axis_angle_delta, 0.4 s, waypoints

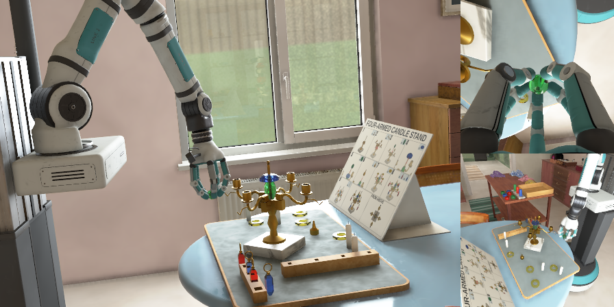R 391 235 155, 9 -9 -99, -23 97 -11, 25, tips 0 -18 147, 20 -6 146, 13 18 146, -12 17 146, -18 -6 147. Base. Camera 434 -1369 543, 1 99 -17, 100 -3 -9

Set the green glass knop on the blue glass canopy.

position: 8.2 -6.4 10.4; rotation: -0.07 0.05 -1.00 7.2; gripper: 1.0; thumb: 0.0 0.7 -0.4; index: -0.9 0.3 -0.5; middle: -0.5 -0.8 -0.4; ring: 0.5 -0.8 -0.5; little: 0.9 0.3 -0.5
base: 0.0 0.0 0.0
